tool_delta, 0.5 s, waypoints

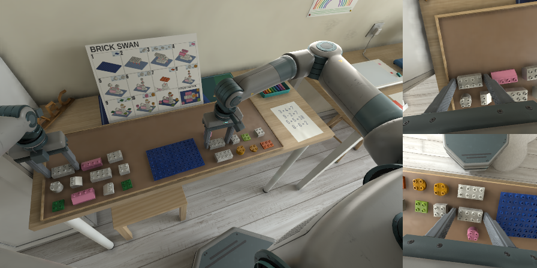R 117 682 475, 0 100 0, -94 0 -33, 77. L -417 683 333, 0 100 0, 93 0 37, 77. Camera 713, 7 80 60, 100 -8 0

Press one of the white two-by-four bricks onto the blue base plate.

R500500500500500500475 L500500500500500500475
